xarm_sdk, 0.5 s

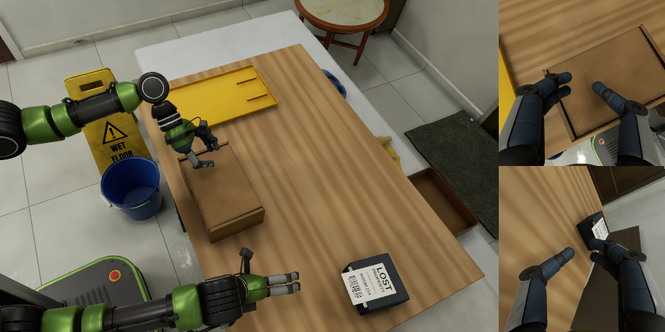R 610 -329 943, 87 -16 -47, 36 -45 82, 22, tips 0 -19 145, 12 20 146, -12 19 146. L 597 55 965, 54 -26 -80, -55 -83 -10, 30, tips 0 24 145, 12 -23 147, -12 -24 147. Base. Camera 401 -456 1775, 28 45 -85, 88 -48 4
right.set_servo_cartesian([610.1, -329.3, 943.4, 120.2, -19.3, 68.5])
right.set_gripper_position(147)
right.move_thumb(0.0, -19.5, 145.0)
right.move_index(11.5, 19.7, 146.1)
right.move_middle(-11.5, 19.2, 146.1)
left.set_servo_cartesian([596.5, 55.5, 965.4, -173.0, -36.3, -37.4])
left.set_gripper_position(205)
left.move_thumb(0.0, 24.3, 145.4)
left.move_index(11.5, -22.9, 146.7)
left.move_middle(-11.5, -23.6, 146.7)
base.move(0.0, 0.0, 0.0)

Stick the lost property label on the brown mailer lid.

right.set_servo_cartesian([694.0, -399.3, 916.4, 115.0, -0.3, 76.4])
right.set_gripper_position(140)
right.move_thumb(0.0, -19.6, 144.9)
right.move_index(11.5, 18.8, 146.5)
right.move_middle(-11.5, 18.5, 146.6)
left.set_servo_cartesian([643.3, 97.2, 972.5, -171.1, -23.4, -45.4])
left.set_gripper_position(208)
left.move_thumb(0.0, 24.3, 145.3)
left.move_index(11.5, -23.0, 146.7)
left.move_middle(-11.5, -23.2, 146.6)
base.move(-0.1, -0.1, 0.0)
